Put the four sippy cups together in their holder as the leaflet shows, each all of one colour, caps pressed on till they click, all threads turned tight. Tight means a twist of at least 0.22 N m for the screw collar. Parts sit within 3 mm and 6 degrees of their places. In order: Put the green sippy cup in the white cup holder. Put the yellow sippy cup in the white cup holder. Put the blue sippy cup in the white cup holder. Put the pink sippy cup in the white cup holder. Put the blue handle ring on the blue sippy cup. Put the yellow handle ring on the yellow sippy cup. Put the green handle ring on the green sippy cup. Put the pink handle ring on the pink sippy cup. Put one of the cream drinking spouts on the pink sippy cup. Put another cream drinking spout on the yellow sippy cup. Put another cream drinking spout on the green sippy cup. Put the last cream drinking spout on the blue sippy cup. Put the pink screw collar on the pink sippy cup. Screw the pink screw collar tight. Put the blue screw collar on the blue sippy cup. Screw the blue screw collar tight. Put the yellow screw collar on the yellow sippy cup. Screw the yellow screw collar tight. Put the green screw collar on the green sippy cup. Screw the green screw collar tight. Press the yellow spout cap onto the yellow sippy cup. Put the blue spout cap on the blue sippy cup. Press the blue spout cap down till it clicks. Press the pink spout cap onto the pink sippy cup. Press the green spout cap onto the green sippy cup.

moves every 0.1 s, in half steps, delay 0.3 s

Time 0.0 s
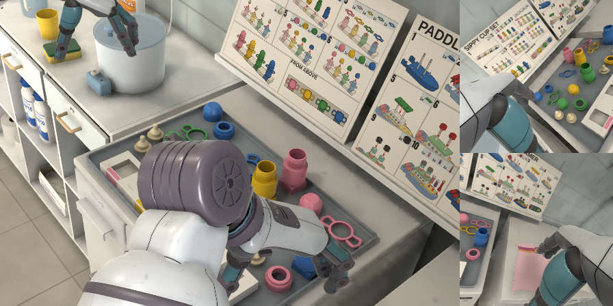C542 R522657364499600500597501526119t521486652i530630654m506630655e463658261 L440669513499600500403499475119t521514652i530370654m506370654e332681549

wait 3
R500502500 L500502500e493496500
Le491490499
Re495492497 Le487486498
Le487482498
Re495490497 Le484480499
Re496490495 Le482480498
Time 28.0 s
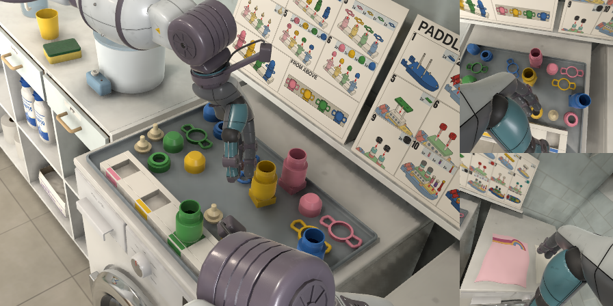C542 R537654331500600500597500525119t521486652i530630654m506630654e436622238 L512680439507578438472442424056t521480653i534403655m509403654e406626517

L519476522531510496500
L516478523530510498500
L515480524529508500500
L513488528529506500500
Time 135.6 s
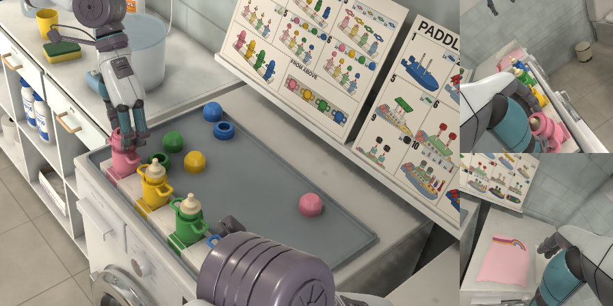C542 R537653331500600500597500526119t521486652i530630654m506630654e436622238 L455698482498600500445499584042t521473653i533411654m509411654e345610546

L501512498503612502500e615500468
L501510498505616503500e619498461
L499506497504618505500e615496456
L499506497504618505500
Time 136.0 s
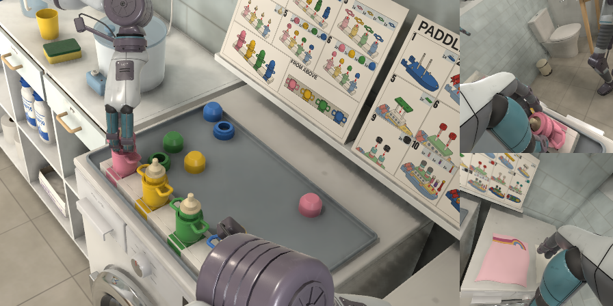C542 R537654330500600500597500525119t521486652i530630654m506630654e436622238 L455699482500600501501499600042t522473653i534410655m509411653e357611544

L501506498505620503500
L498506499505620503500e586486453
L498506499505620503500
L498506499505618503500e557480464
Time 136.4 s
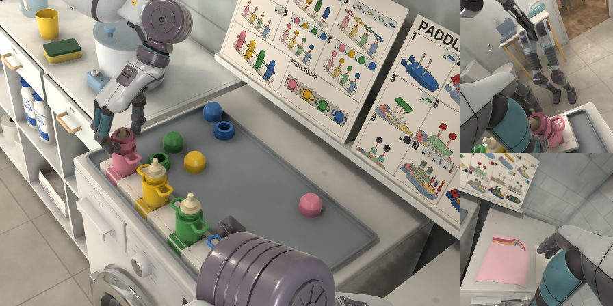C542 R537653330500600500597500525119t521486652i530630654m506630654e436622238 L455699482502600502574498567042t522473653i534411655m509411653e378610536

L498506499506618502500
L498506499506618502500e524478482
L497506501506618502500
L497506501504620501500e497474498
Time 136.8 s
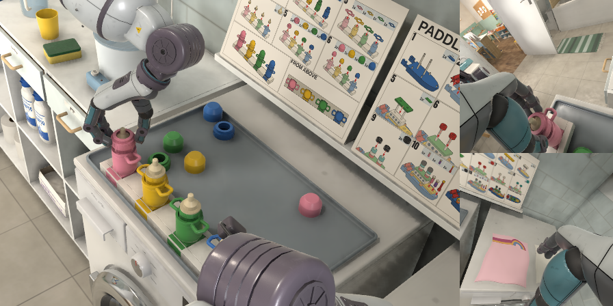C542 R537654330500600500597500525119t521486652i530630654m506630654e436622238 L455700482503600501600497491042t522473653i534411655m509411653e391608528

L497506501504620501500
L499506502504618501500e465472517
L499506502504618501500
L499506502503618499500
